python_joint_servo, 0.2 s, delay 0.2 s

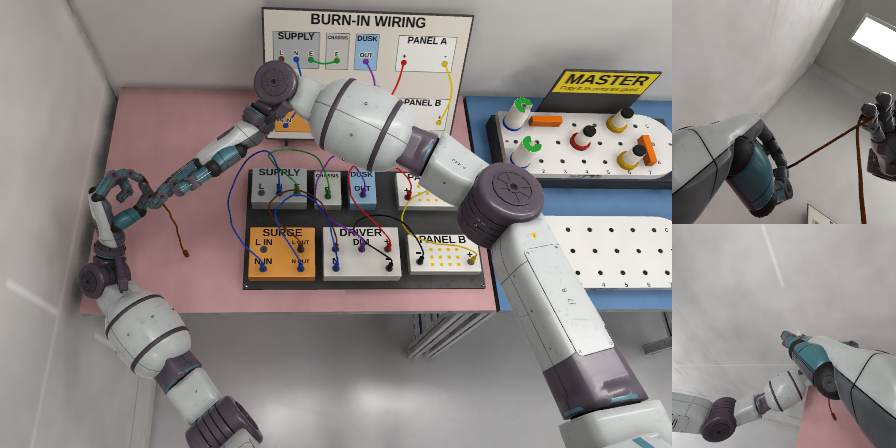R joints 94 6 -83 54 142 -81 -20, 653 222 334, -77 14 -62, 16 99 3, 35, tips 72 128 91, 38 177 120, 4 190 125. L joints 42 11 24 57 130 -66 -57, 828 374 230, 46 -86 22, -49 -46 -74, 0, tips 25 -49 134, 27 -67 137, 9 -55 80. Torso joints 552. Base. Camera 216 198 1201, 38 -18 -91, -28 -96 7
right.servo_j([1.640, 0.109, -1.445, 0.951, 2.472, -1.410, -0.351])
right.gripper.move(0.035)
right.move_thumb(0.072, 0.128, 0.091)
right.move_index(0.038, 0.177, 0.120)
right.move_middle(0.004, 0.190, 0.125)
left.servo_j([0.732, 0.198, 0.426, 0.998, 2.262, -1.146, -0.994])
left.gripper.move(0.000)
left.move_thumb(0.025, -0.049, 0.134)
left.move_index(0.027, -0.067, 0.137)
left.move_middle(0.009, -0.055, 0.080)
torso.move(0.552)
base.move(0.000, 0.000, 0.000)

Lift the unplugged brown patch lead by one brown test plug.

right.servo_j([1.637, 0.107, -1.439, 0.949, 2.475, -1.418, -0.368])
right.gripper.move(0.034)
right.move_middle(0.013, 0.187, 0.128)
left.servo_j([0.751, 0.202, 0.428, 0.954, 2.263, -1.164, -1.013])
left.move_thumb(0.027, -0.065, 0.125)
left.move_index(0.031, -0.051, 0.126)
